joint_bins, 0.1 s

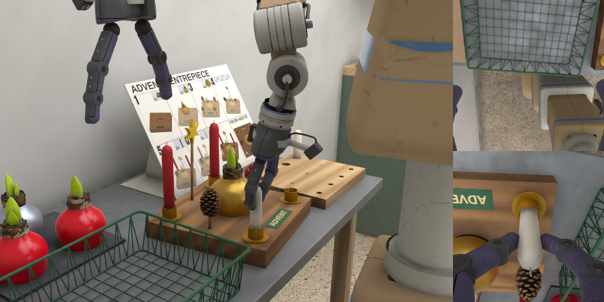R joints 88 -4 -120 107 -66 -22 110, 304 -74 113, 21 0 -98, 0 100 0, 16, tips 0 -16 146, 0 17 146. L joints 124 19 -115 106 -69 27 -94, 372 173 337, 0 0 -100, 0 -100 0, 126, tips 0 75 146, 0 -74 147. Torso joints 624. Base. Camera -11 650 464, 44 -84 -31, -89 -46 0

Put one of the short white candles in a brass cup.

128 128 128 128 128 128 128 3 128 126 130 128 132 130 128 128 128 128 128 128 128 255 128 128 128 128 128 128 128 128 128 128
